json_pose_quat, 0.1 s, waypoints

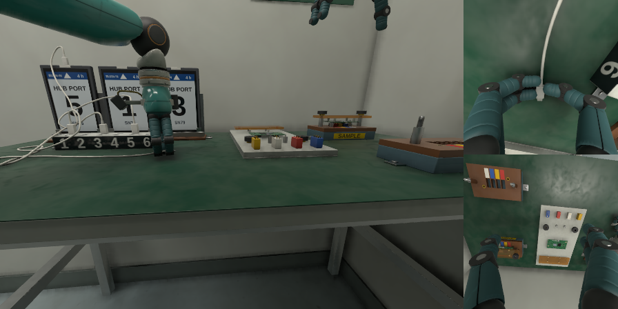R 506 -339 272, 0 0 -100, 0 100 0, 126, tips 0 -75 146, 12 74 147, -12 74 147. L 594 39 -1, 0 -1 -100, 99 16 -1, 5, tips 0 12 128, 12 -8 129, -12 -12 130. Base. Camera 180 -22 105, 94 -23 -26, -24 -97 0
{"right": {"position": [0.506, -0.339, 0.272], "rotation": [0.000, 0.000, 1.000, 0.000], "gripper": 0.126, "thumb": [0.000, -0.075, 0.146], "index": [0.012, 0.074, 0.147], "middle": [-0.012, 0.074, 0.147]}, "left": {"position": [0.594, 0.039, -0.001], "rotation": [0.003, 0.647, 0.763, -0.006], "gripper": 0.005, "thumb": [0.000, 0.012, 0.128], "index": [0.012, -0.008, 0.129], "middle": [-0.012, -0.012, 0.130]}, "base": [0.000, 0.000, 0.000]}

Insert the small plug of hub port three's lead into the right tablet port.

{"right": {"position": [0.505, -0.339, 0.272]}, "left": {"position": [0.594, 0.040, 0.019], "rotation": [0.004, 0.643, 0.766, -0.006], "gripper": 0.000, "thumb": [0.000, -0.009, 0.112], "index": [0.012, 0.010, 0.118], "middle": [-0.012, 0.007, 0.119]}}
